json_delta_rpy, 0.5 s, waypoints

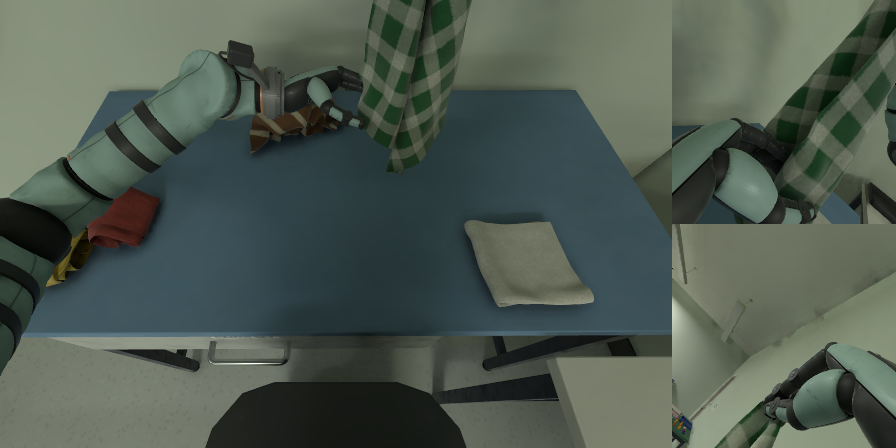R 518 -96 1351, 0 91 -42, 0 42 91, 0, tips 14 36 104, 18 42 105, 4 32 102. L 507 -43 1026, -56 -81 -18, -82 57 1, 38, tips 12 -14 105, 18 -64 105, 4 -64 105. Base. Head 0 48. Camera 167 0 1298, 52 0 -86, 0 -100 0

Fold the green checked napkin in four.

{"right": {"position": {"x": 0.0, "y": 0.5, "z": 0.1}, "thumb": {"thumb_x": 3.4, "thumb_y": 30.2, "thumb_z": -17.6}, "index": {"index_x": -2.8, "index_y": -21.9, "index_z": -11.7}, "middle": {"middle_x": 0.5, "middle_y": -4.4, "middle_z": -3.6}}, "left": {"position": {"x": 0.9, "y": 0.8, "z": 0.5}, "grip": 0.25, "thumb": {"thumb_x": 0.1, "thumb_y": -10.0, "thumb_z": 0.0}, "index": {"index_x": 0.0, "index_y": 8.0, "index_z": 0.0}, "middle": {"middle_x": 0.0, "middle_y": 9.3, "middle_z": 0.0}}}
